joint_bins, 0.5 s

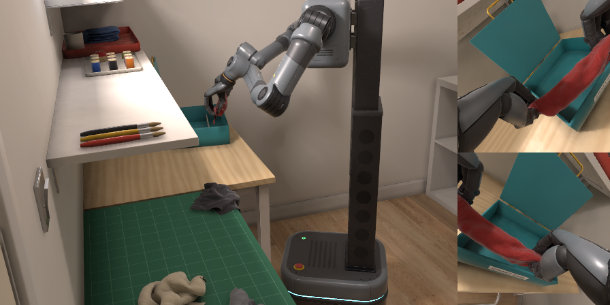R joints 28 61 -61 126 16 -68 73, 496 -144 943, 0 -2 -100, 100 8 -1, 0, tips 16 45 121, 25 59 125, 6 56 124, -13 53 121. L joints 23 37 -58 121 5 -83 70, 486 55 941, -1 -1 -100, -100 2 1, 0, tips 17 -45 121, 24 -58 125, 6 -57 124, -13 -51 121. Torso joints 757. Base. Camera -40 2013 1581, 22 -90 -38, -97 -22 -6

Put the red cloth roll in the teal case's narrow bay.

131 144 134 112 154 169 94 0 128 128 128 128 128 128 128 128 128 128 128 128 138 98 120 106 115 106 148 0 128 128 128 128 128 128 128 128 128 128 128 128 128 128 128 128
